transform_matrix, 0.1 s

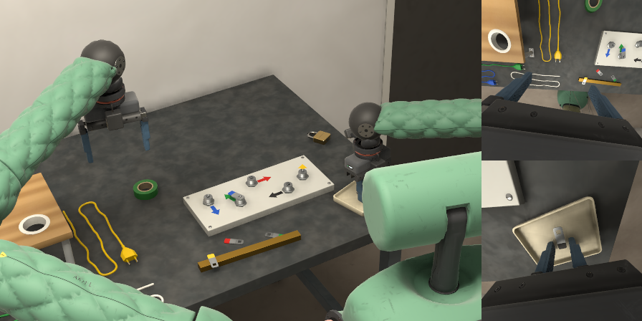R 743 -213 817, -5 -2 -100, 32 -95 0, 28. L 752 368 1097, 0 0 -100, 0 -100 0, 110. Camera -665 493 2046, 78 -22 -58, -30 -95 -6
right matrix: 0.946 0.321 -0.045 0.743 0.321 -0.947 -0.016 -0.213 -0.048 0.001 -0.999 0.817; gripper: 0.028
left matrix: 1.000 0.000 -0.002 0.752 0.000 -1.000 -0.001 0.368 -0.002 0.001 -1.000 1.097; gripper: 0.110

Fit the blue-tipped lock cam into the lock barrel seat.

right matrix: 0.946 0.321 -0.045 0.743 0.321 -0.947 -0.016 -0.213 -0.048 0.001 -0.999 0.823
left matrix: 1.000 -0.001 -0.003 0.753 -0.001 -1.000 -0.002 0.368 -0.003 0.002 -1.000 1.097
